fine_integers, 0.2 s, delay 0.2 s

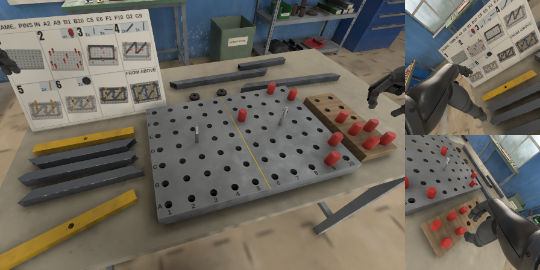R 530 -480 113, 0 0 -100, 71 70 0, 34, tips 15 22 124, 24 71 125, 6 71 125, -10 40 66, -22 39 60. L 458 387 232, 0 0 -100, -96 -29 0, 96, tips 15 12 123, 23 -106 124, 6 -106 125, -10 -41 66, -22 -39 60. Base. Head 0 41. Camera 142 -1 438, 67 0 -75, 0 -100 0
52972,-48041,11283,12128,28968,45,3396,1472,2243,12424,2374,7141,12527,610,7137,12503,-1024,4004,6579,-2169,3876,5959,45821,38749,23249,25268,-18650,-60,9600,1505,1228,12299,2321,-10556,12428,593,-10618,12530,-1035,-4050,6601,-2177,-3860,5950,0,0,0,-1,7091

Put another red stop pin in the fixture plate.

52944,-48808,9739,11942,29066,47,3362,1486,2245,12427,2374,7089,12524,607,7143,12499,-1029,4000,6568,-2143,3872,5967,45832,38751,23262,25262,-18646,-46,9600,1502,1199,12309,2262,-10566,12424,548,-10619,12530,-1044,-4061,6597,-2138,-3858,6014,-5,-10,-1,22,7089
